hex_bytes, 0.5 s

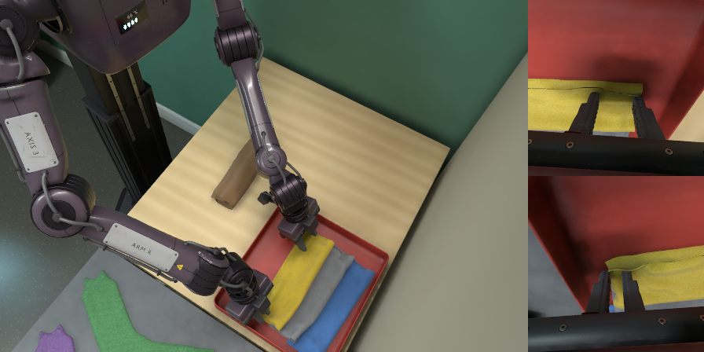R 19 1135 250, 31 93 -20, 57 -1 82, 14. L 136 1135 442, 30 93 -19, 57 -1 82, 41. Base. Camera 1957, 2 88 48, 100 -2 0

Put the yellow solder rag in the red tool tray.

78D8146F17FD8097FDD897968076F5800800800A16800800800
